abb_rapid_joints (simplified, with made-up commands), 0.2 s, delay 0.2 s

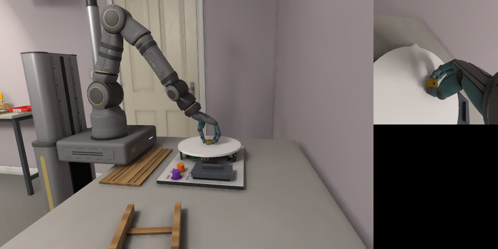R joints 4 10 10 138 32 -6 -30, 438 43 71, 0 1 -100, 100 3 0, 20, tips 12 23 104, 20 54 105, 6 56 105. Torso joints 581. Base. Camera 570 -766 319, -25 94 -22, 97 25 -5
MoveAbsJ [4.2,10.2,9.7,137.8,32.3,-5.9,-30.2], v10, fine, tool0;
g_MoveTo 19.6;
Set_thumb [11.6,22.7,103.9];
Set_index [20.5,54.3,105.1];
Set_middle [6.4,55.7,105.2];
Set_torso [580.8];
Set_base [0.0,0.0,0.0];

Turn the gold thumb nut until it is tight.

MoveAbsJ [4.4,10.2,9.9,137.9,32.3,-6.1,-30.2], v10, fine, tool0;
g_MoveTo 6.7;
Set_thumb [12.1,23.7,103.9];
Set_index [20.3,54.3,105.1];
Set_middle [6.3,55.3,105.2];
Set_base [0.1,-0.1,0.0];
